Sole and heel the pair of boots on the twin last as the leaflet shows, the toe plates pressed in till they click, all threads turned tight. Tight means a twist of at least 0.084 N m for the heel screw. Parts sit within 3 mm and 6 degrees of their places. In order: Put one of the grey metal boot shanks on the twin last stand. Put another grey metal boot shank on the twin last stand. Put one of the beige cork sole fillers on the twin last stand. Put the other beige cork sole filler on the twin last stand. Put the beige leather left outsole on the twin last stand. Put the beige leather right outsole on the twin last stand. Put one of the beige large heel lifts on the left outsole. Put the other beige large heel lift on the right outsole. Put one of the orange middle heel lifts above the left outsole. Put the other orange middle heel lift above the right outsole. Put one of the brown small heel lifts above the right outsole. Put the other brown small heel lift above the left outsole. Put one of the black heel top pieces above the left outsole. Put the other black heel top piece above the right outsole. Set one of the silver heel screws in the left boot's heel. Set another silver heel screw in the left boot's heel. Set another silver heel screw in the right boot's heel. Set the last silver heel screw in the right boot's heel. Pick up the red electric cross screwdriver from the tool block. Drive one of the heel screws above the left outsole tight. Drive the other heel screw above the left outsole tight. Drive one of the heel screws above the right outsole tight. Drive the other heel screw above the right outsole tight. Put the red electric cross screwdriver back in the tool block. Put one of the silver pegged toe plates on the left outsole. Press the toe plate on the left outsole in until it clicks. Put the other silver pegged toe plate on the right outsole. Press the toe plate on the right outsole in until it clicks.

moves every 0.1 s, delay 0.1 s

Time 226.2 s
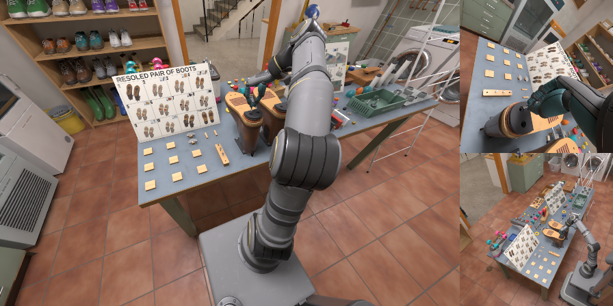C551 R524573366500600498408501539000t513536604i520544604m505546604e532548287 E478550

R500500501497500497500
R500500501497500497500
R500499501497500497500
R500499501497500497500
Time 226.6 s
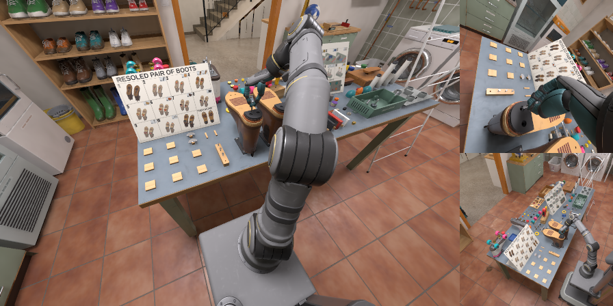C551 R524573366504600494408506539000t513536604i520544604m505546604e532548289 E478550

R500499501498500497500
R499499501498500497500
R500499501498500497500
hold
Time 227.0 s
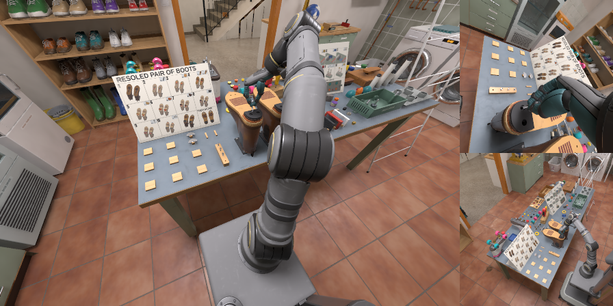C551 R524573366508599491409511539000t513536604i520544604m505546604e532549291 E478550

hold
R500500500499500500500
hold
hold
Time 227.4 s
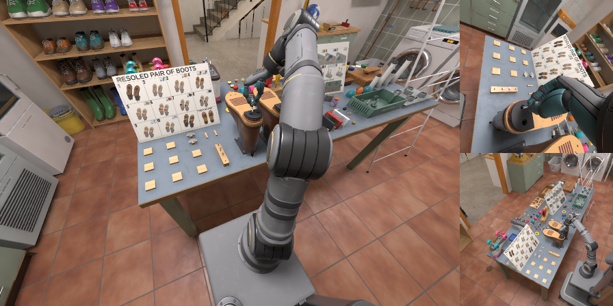C551 R524573366509599490409512539000t513536604i520544604m505546604e532549292 E478550

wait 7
R500500500501500498500
R499501500502500498500
R499502500
R499504500
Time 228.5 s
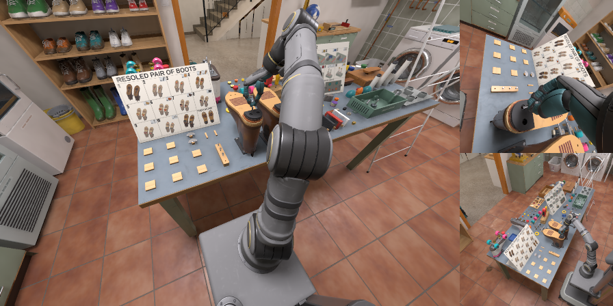C551 R524573366511599491409513539000t513536604i520544604m505546604e532549290 E478550

R500504501
R500504501
R500504501
hold
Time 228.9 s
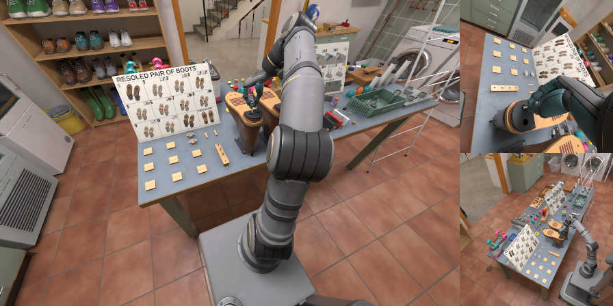C551 R524575366511599491409513539000t513536604i520544604m505546604e532548290 E478550

hold
R500501500
R500503500
R500505500
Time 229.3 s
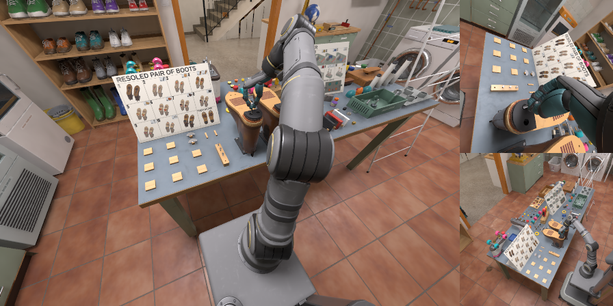C551 R524575366511599491409513539000t513536604i520544604m505546604e532548290 E478550

R500506500
R500506501
R501505501
R501506501
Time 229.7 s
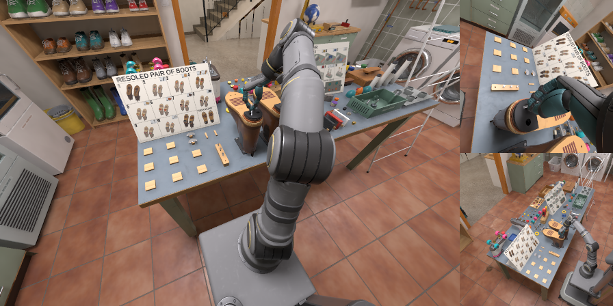C551 R524577366511599491409513539000t513537604i520544604m505546604e531548289 E478550

R501506500
R500506500
R500505500
R500505501
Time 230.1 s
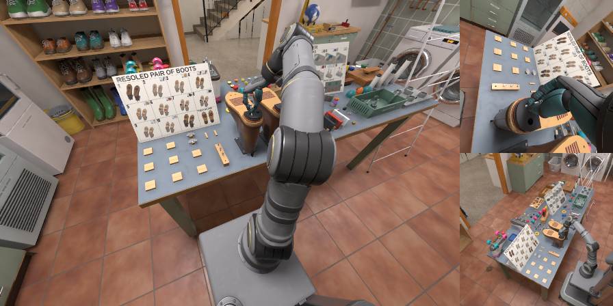C551 R524579366511599491409513539000t513537604i520544604m505546604e531548288 E478550

hold
hold
hold
hold
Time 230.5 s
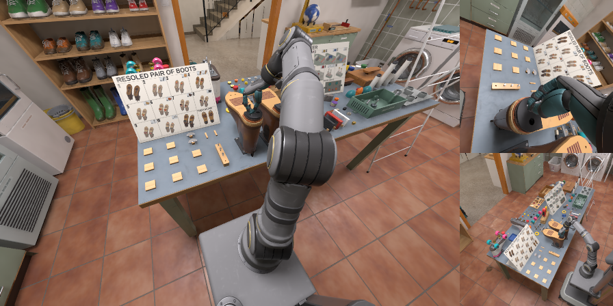C551 R524580366511599491409513539000t513537604i520544604m505546604e531548288 E478550

R501500501
R500500502
R499500501
R498499500
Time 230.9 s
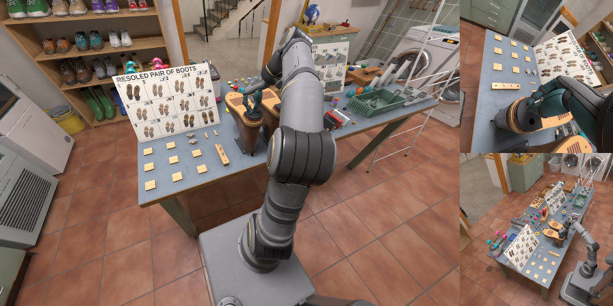C551 R524581367511599491409513539000t513537603i520544604m505546604e531548289 E478550

R499499498
R501499498
R502500499
R502500501
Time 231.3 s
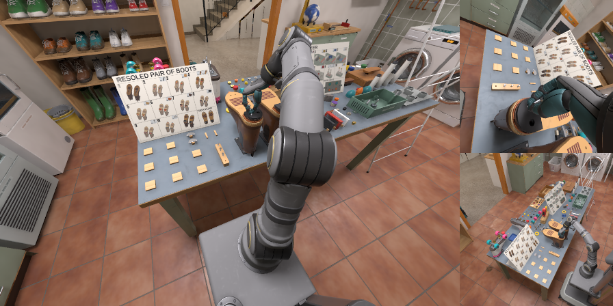C551 R524580366511599491409513539000t513537603i520544604m505546604e531548288 E478550

R501500503
hold
R499500501
hold
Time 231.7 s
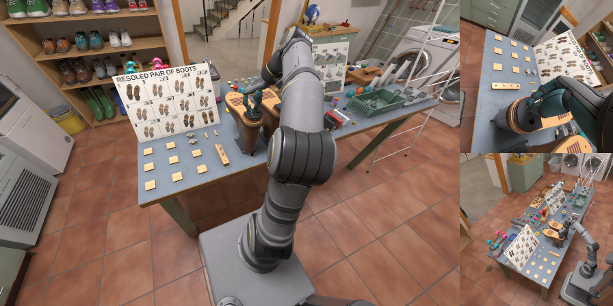C551 R524580367511599491409513539000t513537604i520545605m505546604e531548289 E478550

hold
hold
hold
R500501501t500499500i500501500m500502500
Rt500493501i500505501m500505501
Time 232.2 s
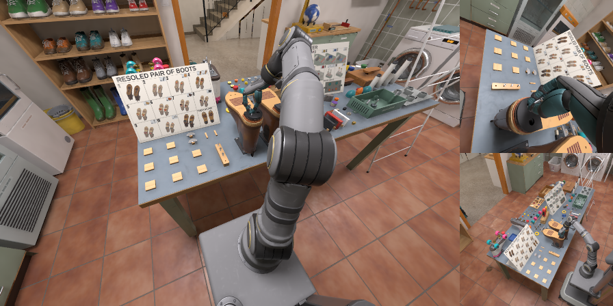C551 R524580366511599491409513539000t513536604i520545605m505546604e531548288 E478550

R500500500t500488501i501509501m500509501
R500498500t500488501i500510501m500508501
R500496500
R500488501
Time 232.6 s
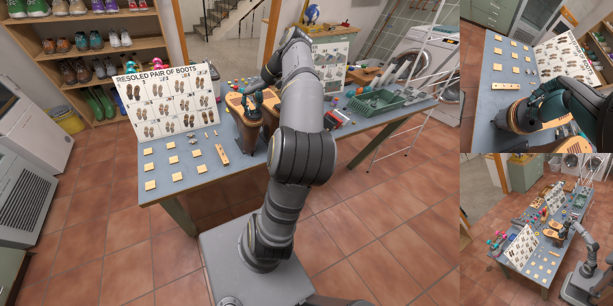C551 R524580366511599491409513539017t513525605i520555606m505555605e531548288 E478550

R500478501
R501474501
R501476500
R500485500
